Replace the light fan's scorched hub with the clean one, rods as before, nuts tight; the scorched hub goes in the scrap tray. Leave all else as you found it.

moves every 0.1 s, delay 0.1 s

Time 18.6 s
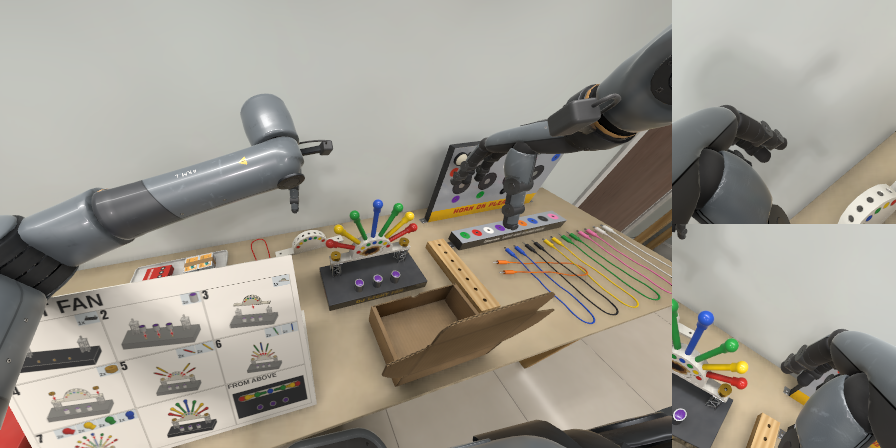C542 R560552326500600500483500598096t517487622i529606624m506607625r482607621e625555262 L474578367500600501517501402096t517513622i529394624m506393625r482393621e405553292

hold
R500499500 L500498500
R500495500e500495500 L500495500e500495500
R500490500e500490500 L500490500e500490500
R500485499e500485500 L500485500e500485500
R500481499e500481500 L500481499e500480500
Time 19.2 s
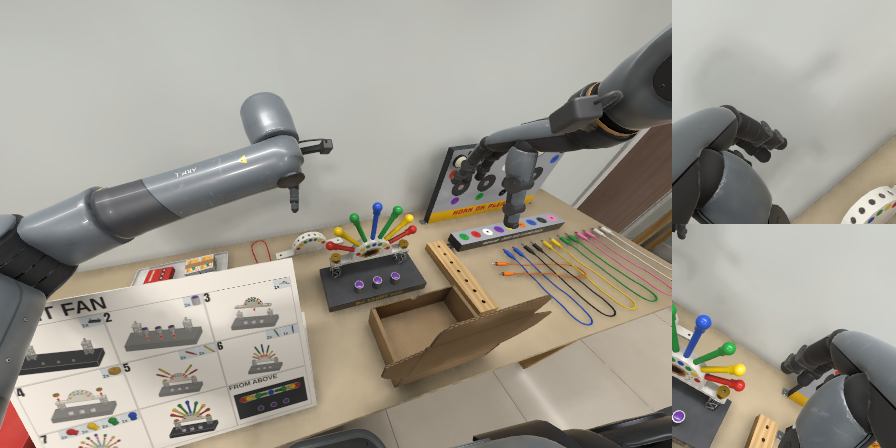C542 R560552326500600500483500598096t517487622i529606624m506607625r482607621e625555262 L474578367500600501517501402096t517513622i529394624m506393625r482393621e405553292

R500477500e500477500 L500477499e500477500
R500474500e500474501 L499473500e500476500
R499472500e500473501 L500472500e501475500
R499473500e500474501 L500473500e501476500
R500477500e500477500 L500477500e500477500
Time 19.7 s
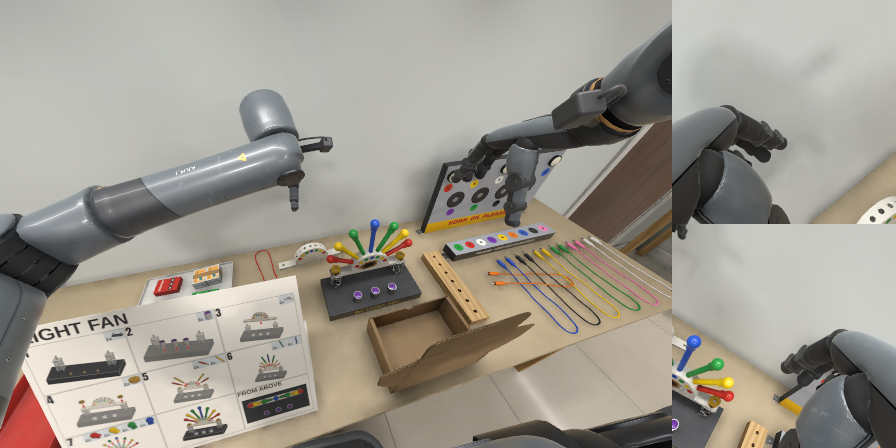C542 R560550326500600500483500598096t517487622i529606624m506607625r482607621e625554262 L474577367500600501517501402096t517513622i529394624m506393625r482393621e405552292

R500479500e500479500 L500479500e500478500
R500480500e501481499 L500481500e500480500
R500479500e500479500 L500480500e500480500
R500478500e501478499 L500478500e499478500
R500478499e500479500 L499478500e500478500
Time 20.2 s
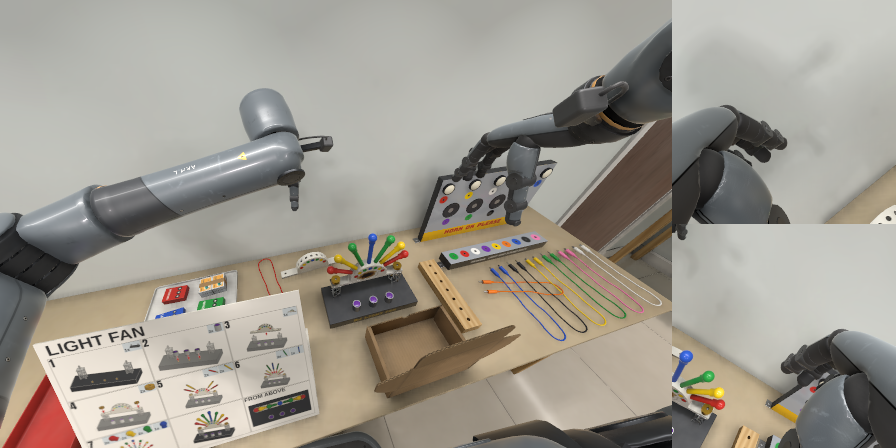C542 R560550326500600500483500598096t517487622i529606624m506607625r482607621e625555262 L474577367500600501517501402096t517513622i529394624m506393625r482393621e405554292

R500478499e500479500 L499478499e500479500
R500479500e500479500 L500478499e500479500
R500479500e500479500 L500478500e500478500
R500479500e500479500 L500479500e500478500
R500479500e500478500 L500479500e500478500
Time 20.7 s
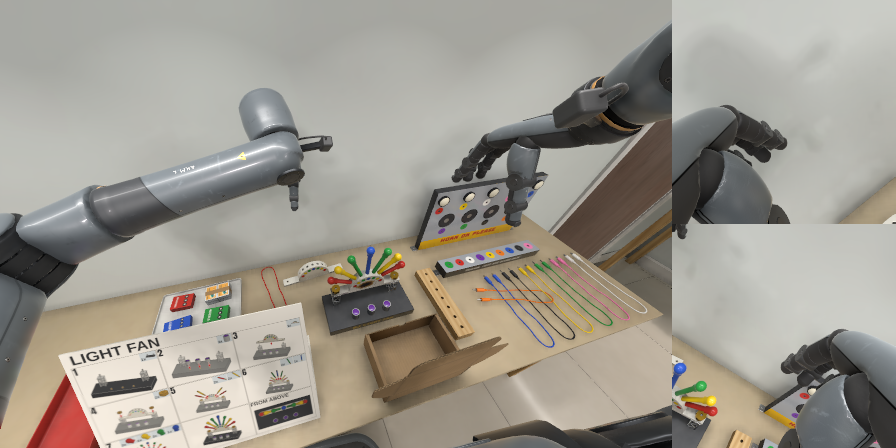C542 R560551326500600500483500598096t517487622i529606624m506607625r482607621e625554262 L474577367500600501517501402096t517513622i529394624m506393625r482393621e405552292

R500477500e500477500 L500477500e500477500
R500477500e500477500 L500477500e500477500
R500477500e500477500 L500477500e500477500
R500478500e500478500 L500478500e500478500
R500481499e500481500 L500481500e500480500
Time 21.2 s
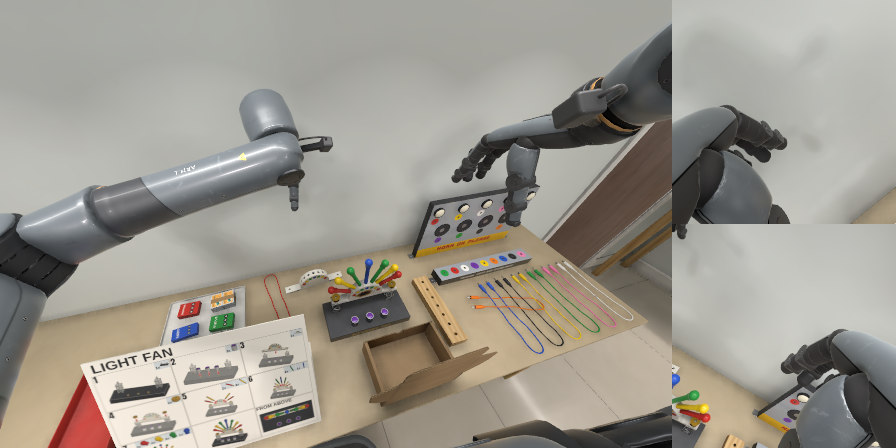C542 R560551326500600500483500598096t517487622i529606624m506607625r482607621e625554262 L474577367500600501517501402096t517513622i529394624m506393625r482393621e405552292

R500486499e500484499 L500486500e499482499
R500490500 L500490500e499488499
R499495500 Le500493501
hold
hold
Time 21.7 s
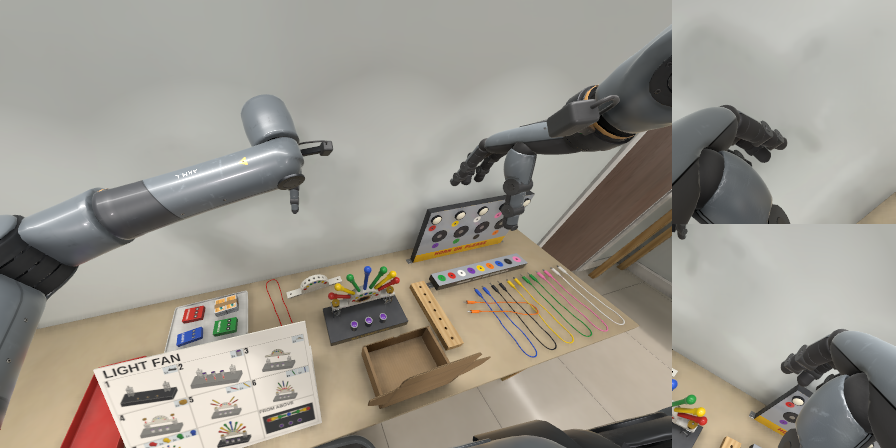C542 R560552326500600500483500598096t517487622i529606624m506607625r482607621e625555262 L474579367500600501517501402096t517513622i529394623m506393625r482393621e405553292

hold
hold
B500500501
L500499499 B500500505
B500500511
B500500520
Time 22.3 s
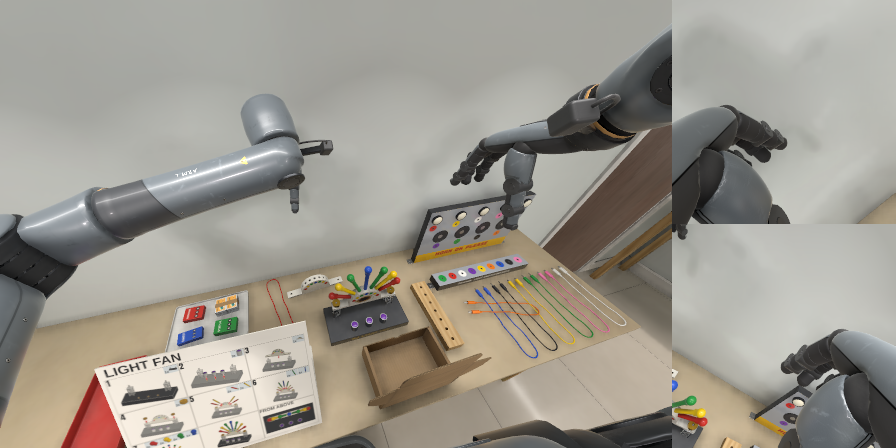C542 R560552326500600500483500598096t517487622i529606624m506607625r482607621e625555262 L474578367500600501517501402096t517513622i529394623m506393625r482393621e405553292

L498500500 B500500528
B500500535
B500500540
B500500546
R499499500 B500500552
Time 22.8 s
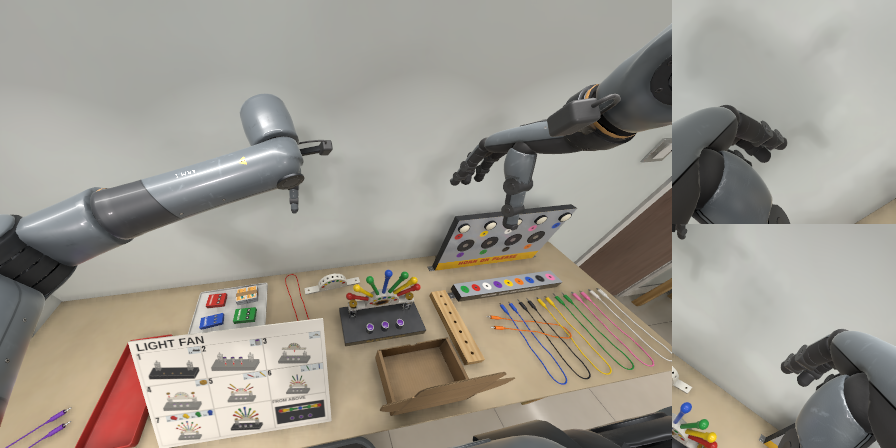C542 R560552326500600500483500598096t517487622i529606623m506607625r482607621e625555262 L474578367500600501517501402096t517513622i529394623m506393625r482393621e405553292

L499499500 B500500557
B500500562
R499500500 B500500567
L499500499 B500500572
B500500575
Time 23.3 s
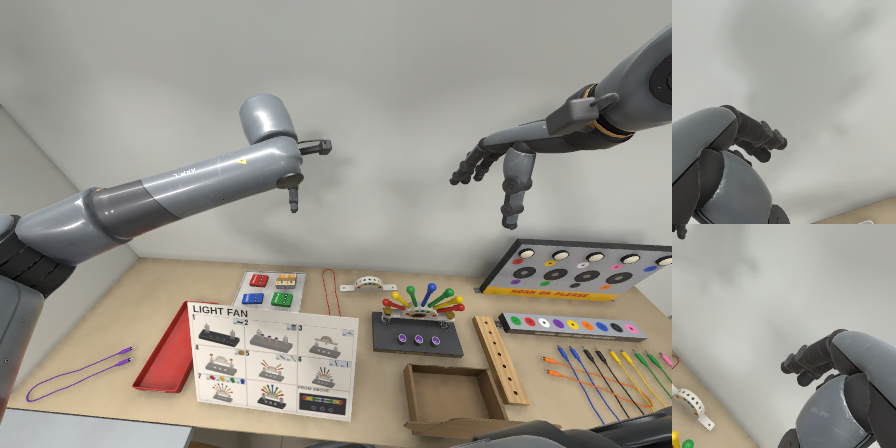C542 R559552326500600500483500598096t517487622i529606624m506607625r482607621e625555262 L474578367500600501517501402096t517513622i529394623m506393625r482393621e404553292

B500500579
B500500581
B500500583
B500500584
R499499500 L499499499 B500500586
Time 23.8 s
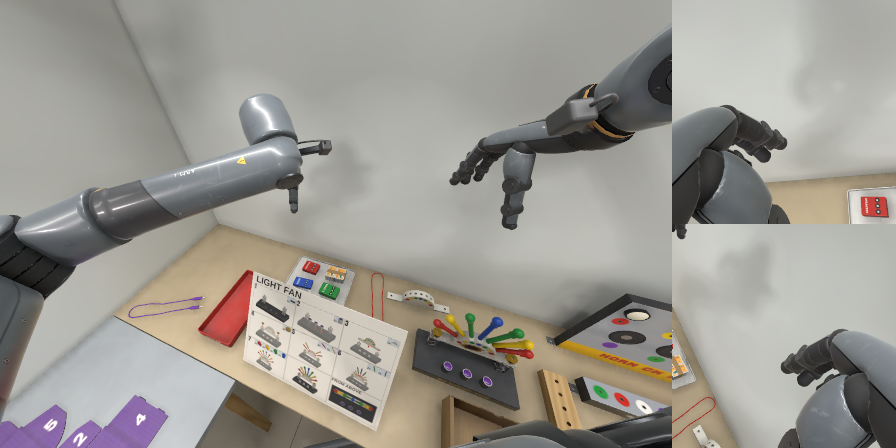C542 R559552326500600500483500598096t517487622i529606624m506607625r482607621e625555262 L474578367500600501517501402096t517513622i529394623m506393625r482393621e404553292

B500500585
B500500584
B500500582
B500500580
B500500578
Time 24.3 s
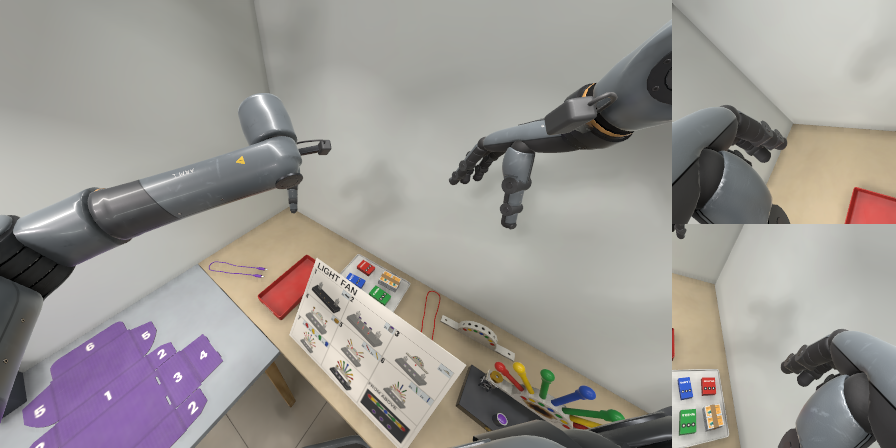C542 R559552326500600500483500598096t517487622i529606623m506607625r482607621e625554262 L473578367500600501517501402096t517513622i529394623m506393625r482393621e404553292

B500500574
R500500499 B500500571
B500500566
L501500500 B500500561
R501500499 B500500556
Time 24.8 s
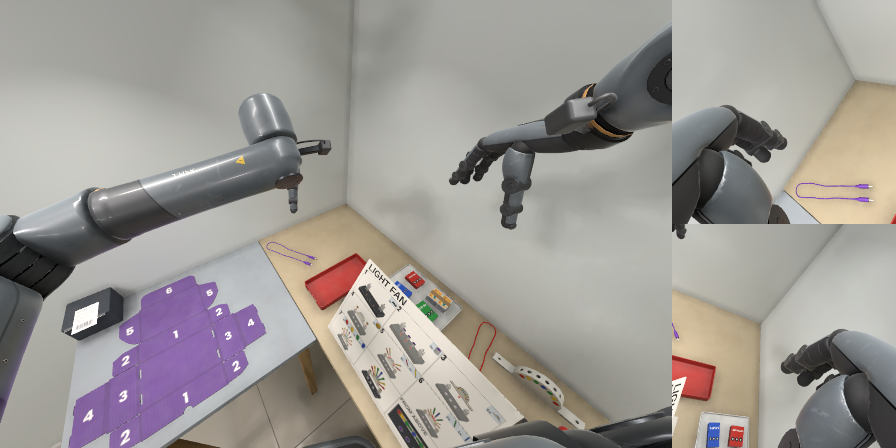C542 R559552326500600500483500598096t517487622i529606623m506607625r482607621e626554262 L474578367501600501517501402096t517513622i529394623m506393625r482393621e405553292

B500500550
B500500544
B500500537
R501500499 B500500530
L501500500 B500500523
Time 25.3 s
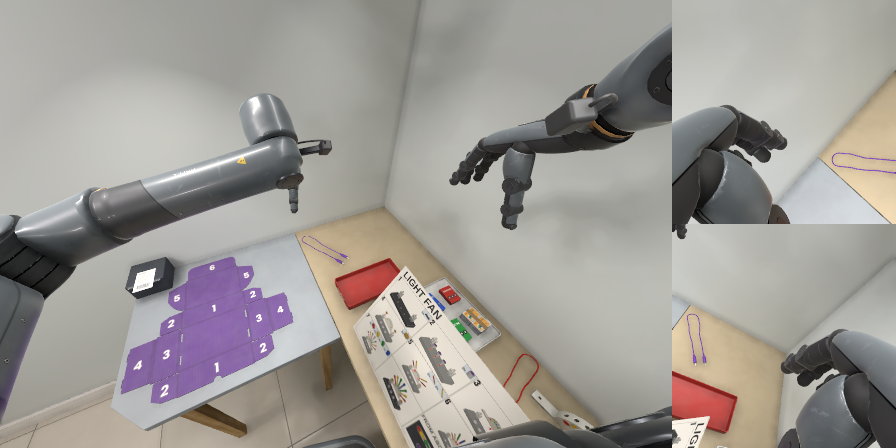C542 R559552326500600500483500598096t517487622i529606623m506607625r482607621e626554261 L474578367501600501517501402096t517513622i529394623m506393625r482393621e406553293

B500500516
R502500499 L502499500 B500500509
hold
hold
hold
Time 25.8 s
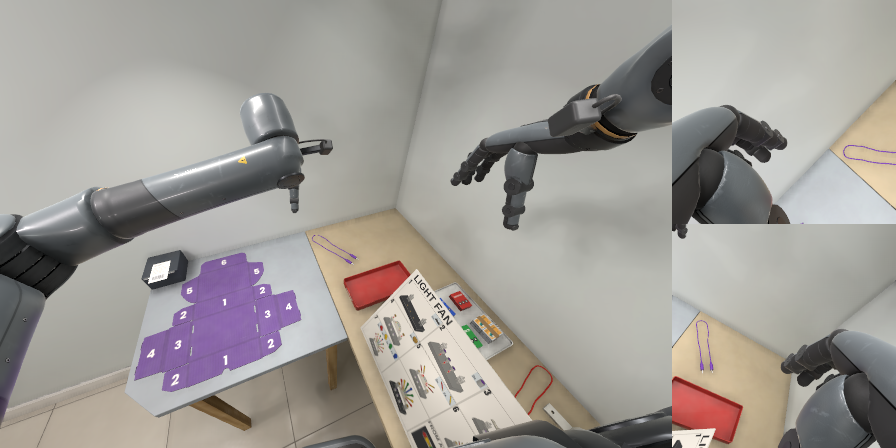C542 R560552326500600500483500598096t517487622i529606623m506607625r482607621e625555262 L474578367500600501517501402096t517513622i529394623m506393625r482393621e405553292

hold
R499499500
hold
hold
hold
B498500500
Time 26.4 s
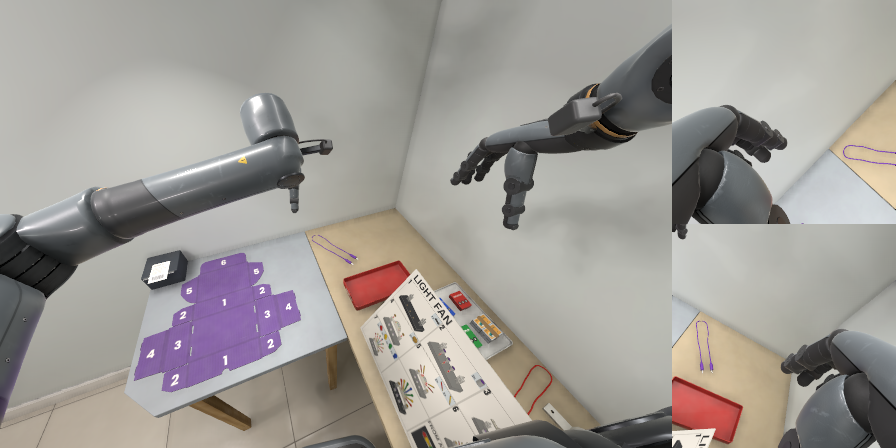C542 R560552326500600500483500598096t517487622i529606623m506607625r482607621e625555262 L474578367500600501517501402096t517513622i529394623m506393625r482393621e405553292

B492500500
B482500500
B470500500
B460500501
B451500501
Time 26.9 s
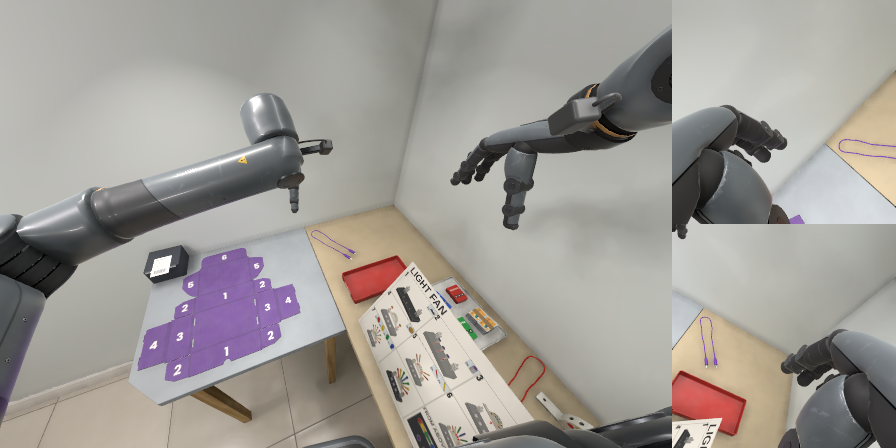C542 R560552326500600500483500598096t517487622i529606623m506607625r482607621e625555262 L474579367500600500517500402096t517513622i529394623m506393625r482393621e405552292

B444500500
B439500500
B436500500
B434500501
B435500501
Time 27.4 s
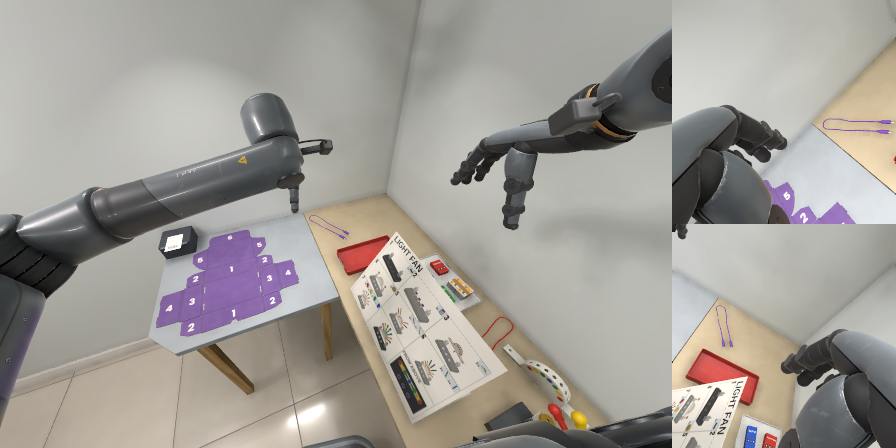C542 R560552326500600500483500598096t517487622i529606623m506607625r482607621e625555262 L474578367500600501517501402096t517513622i529394623m506393625r482393621e405553292

B437500501
B440500500
B447500500
B454500500
B463500500
